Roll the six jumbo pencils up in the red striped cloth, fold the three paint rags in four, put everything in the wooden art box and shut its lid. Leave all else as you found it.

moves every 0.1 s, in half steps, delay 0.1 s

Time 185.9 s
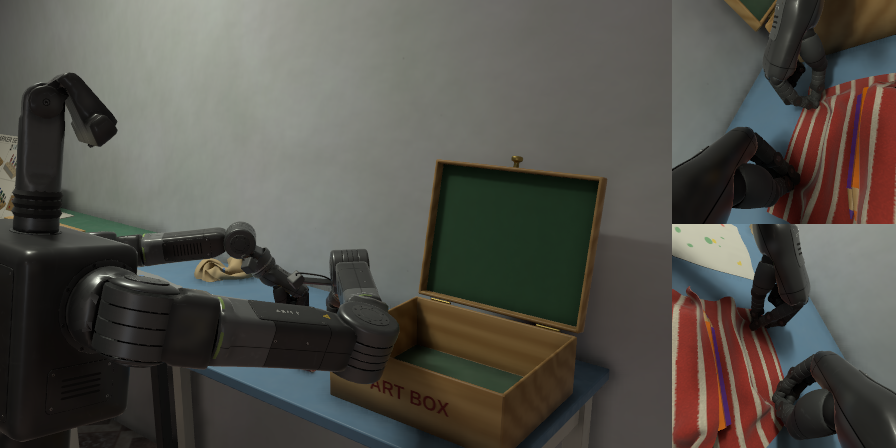C514 R500644593500600500490500600000t517549620i523555624m506555624r490543556l478542551e509600491 L475644615500600500401500490000t516451623i526454624m505454623r490460562l479460556e374599603

Lr500500497l500500498
Ll500500498
Lr500499497l500500498
Ll500499498
Lr499499498
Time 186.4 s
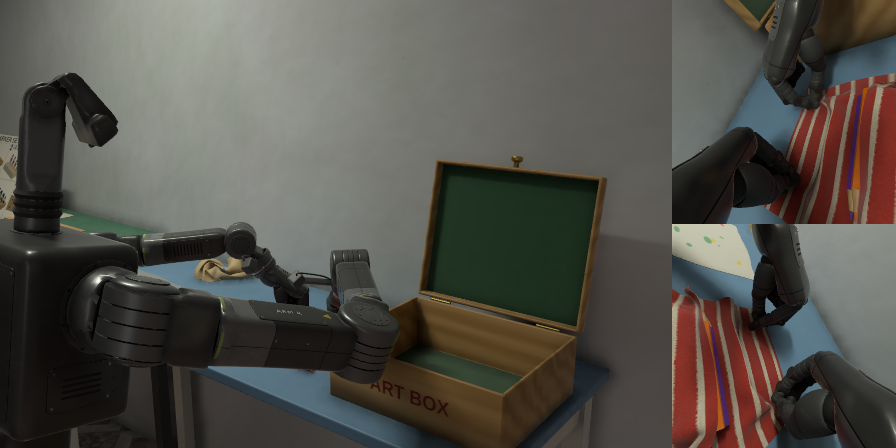C514 R500644593500600500490500600000t516550620i524554624m505554623r490543556l478542551e509600491 L475644614500600500401500490000t516448622i526454624m505456622r491460558l479460553e374599603

Lt503483491m500504498r499499499
Lr499499499l500499499
Lr500498499
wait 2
R498504497 L497498500t502485492i494509496m500503498l500500501
R498500497 L497492500t501494497i496505498m500499501r500500503
R499498498 L497486500500500500500t500512502i499494500m501488504r500504505l501501504
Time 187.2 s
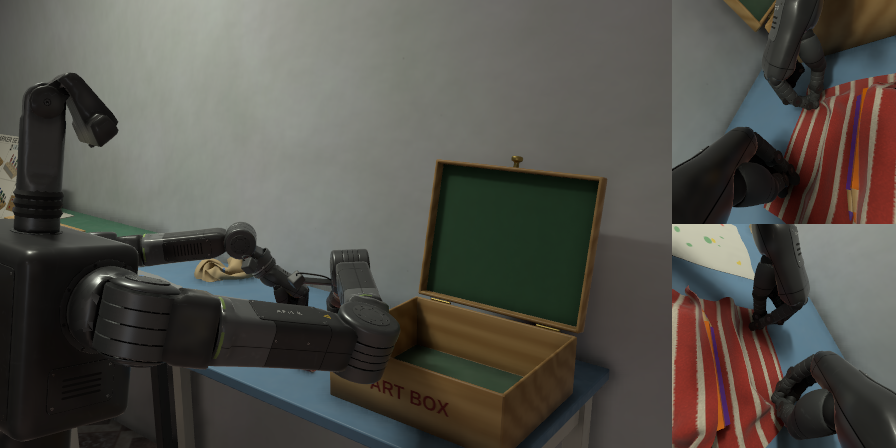C514 R500644593500600500490500600000t516550620i524554624m505554623r490543556l478542551e509600491 L475644614500600500401500490000t514445621i524452625m505459620r490457556l478458551e373599603

R497496500 L499480498t501514504i501495501m501488505r500503509l501502505
R497492500 L499480498499504498500t500519504i500490501m501483506l501502507
R497490500 L498486497499506498500t500515504i500495501m501487506
R499488498 L495492496499508498500t500521505i500490501m501482506l500501503
R499490498 L495496496502510499500t499517505i501494502m500486507
